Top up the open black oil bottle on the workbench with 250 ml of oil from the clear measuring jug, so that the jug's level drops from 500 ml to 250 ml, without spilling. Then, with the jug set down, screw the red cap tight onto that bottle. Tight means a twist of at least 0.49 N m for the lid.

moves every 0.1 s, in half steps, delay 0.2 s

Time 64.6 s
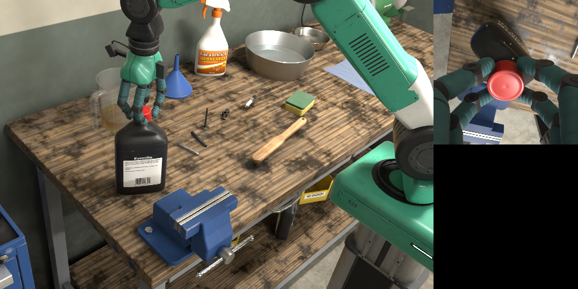C537 R477645461500600500546500589021t519482647i518519647m482518647r482480647e545554443

R500512500i500475488m500474487r500527487
R500518500i500474488m500473487r500527487
R500526500t499519491i500471485m500471485r500530485
R502536499t499522490i500468483m500468483r500533483
R502544499t499523489i500467482m500466481r500534481
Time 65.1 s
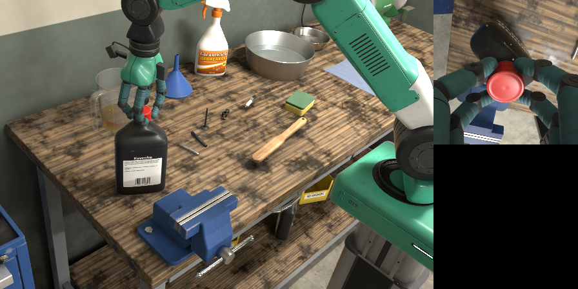C537 R477646461499600500546500589015t519485645i518516645m482515645r482484645e544554443

hold
R502542499m500467482
hold
hold
R500544500499506496500
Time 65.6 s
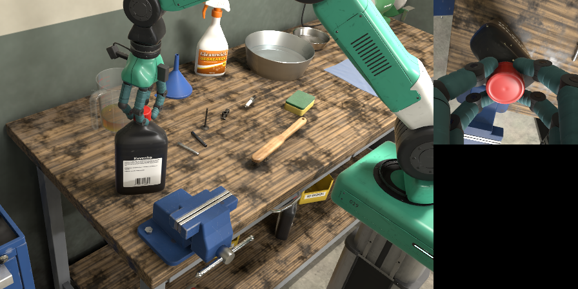C537 R477646461498600500546501589014t520485645i518515644m482515644r482485644e544554443

R500546500499510496500
R502546499499514496500
R502548499498518494500
R500548500498520494500
R494504502500494500500
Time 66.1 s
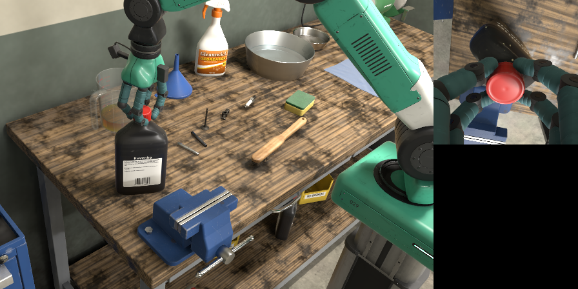C537 R477647461498600500552501585014t520485645i518515644m482515644r482485644e544554443

hold
hold
hold
hold
R497520500500502497500t498524487i500464479m500465479r500536479
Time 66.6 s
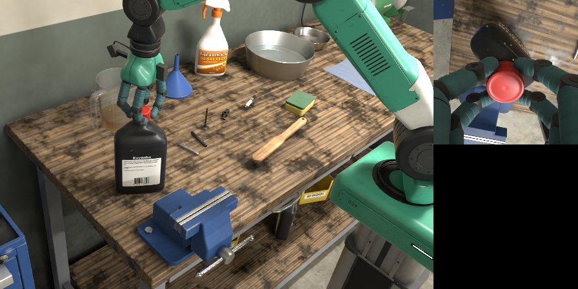C537 R477646461498600500549501587014t520486645i518516645m482515644r482485644e545554443

R499532498499504496500t498525486i500462477m500463478r500538477
R499542498499510496500
R500548500499516496500
R502548499499522496500
R502548499499528496500
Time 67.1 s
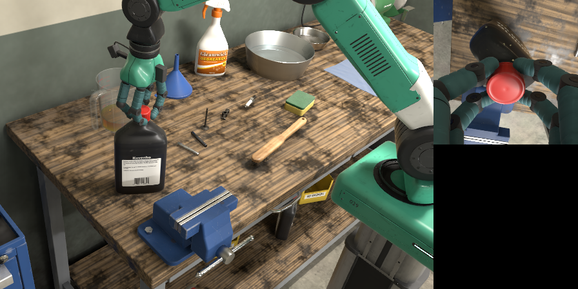C537 R477647461498600501553500585014t520486644i518515644m482515644r482485644e544554443

hold
R499548498498510494500
hold
hold
R499536498498504497500t499524488i500465480m500464480r500536480
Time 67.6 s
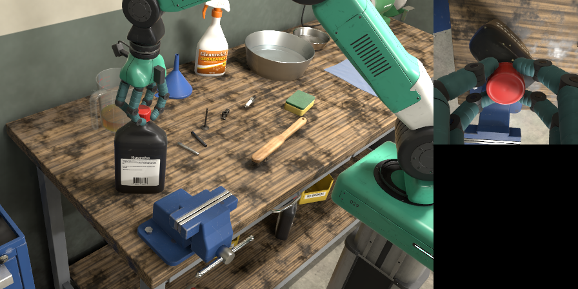C537 R477647461498600501563500577014t519486644i518515644m482515644r482485644e544555443

R499526498498502497500t499522490i500467483m500466483r500533483
R497516500499500496500t499521490i500469484m500468484r500531484
R497506500500498497500t499520491i500470485m500470485r500530485
R497498500499498498500t499519492i500471486m500471486
R500490497t498518492i500472486r500529486
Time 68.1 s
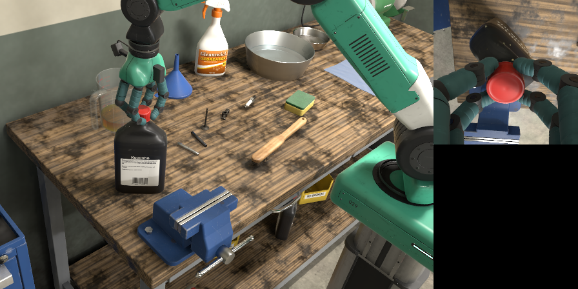C537 R477646461500600501562500578014t520486644i518515644m482515644r482485644e544555443

R504488495500496500500t498515493i500475488m500475488r500526488
R509488489500488500500t498512495i500479491m500480491r500522491
R517488483500482500500t498515493i500476489m500477489r500525488
R521492478500478500500t499517492i500474487m500474487r500528486
R523494474500474500500t499518492i500473487m500473487r500529485
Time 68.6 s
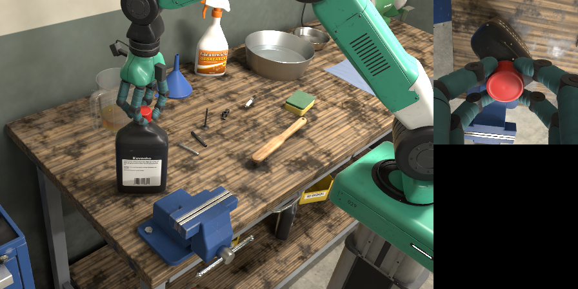C537 R478645458500600500555500583015t520485645i518516645m482515645r482484646e546552442

R526496474500474500500
R526494474500476500500
R524496475500480500500
R521500478500484500500
R516504484500488500500
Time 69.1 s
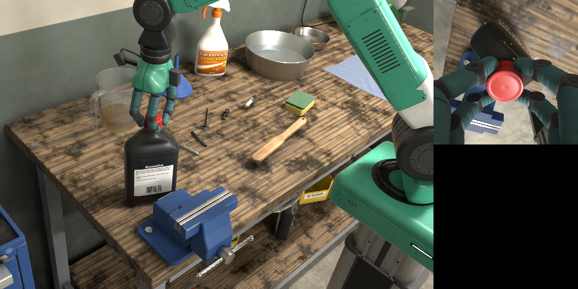C537 R484644452500600500537500593015t520485645i518516645m482514645r482484646e550548439

R512504489
R509504491
R507504493
R505506496
R502508499
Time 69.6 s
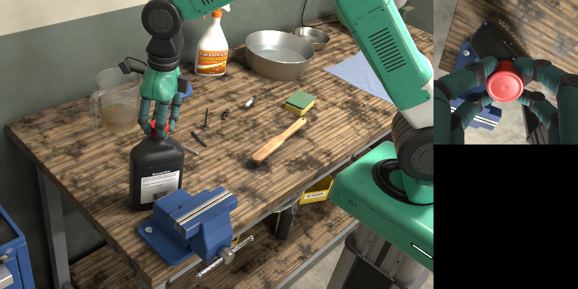C537 R488646449500600500530500595015t520485645i518516645m482514645r482484646e552546437

R502510499
hold
hold
hold
R501512502t498524487i500465479m500465479r500537477
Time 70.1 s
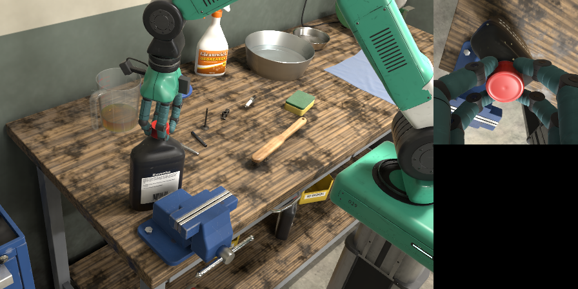C537 R488646448499600501530500595014t520485645i518516645m482514645r482484645e552545436

R498516501t498526485i500463477m500463476r500539475
R498524501499504498500i500463477r500539475
R500530500499510498500
R502536499499520498500
R500542497499528496500r500538477
